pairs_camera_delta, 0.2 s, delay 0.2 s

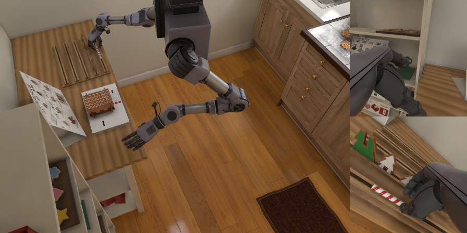R -542 -479 2020, 2 58 81, -91 34 -22, 18, tips 15 30 124, 22 63 126, 5 63 125, -11 40 65, -27 38 59. L -204 87 1395, -66 28 70, 50 -53 69, 96, tips 15 12 123, 26 -105 124, 5 -106 125, -16 -106 122, -40 -102 103. Base. Camera 1425, -1 -58 -81

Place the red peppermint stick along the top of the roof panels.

R: position x=+1 y=+11 z=+16 grip=-1 thumb thumb_x=+0 thumb_y=+0 thumb_z=+0 ring ring_x=+0 ring_y=+0 ring_z=+0 little little_x=+0 little_y=+0 little_z=+0 | L: position x=+0 y=+0 z=+0 | base forward=+0 left=+0 turn_left=+0.0
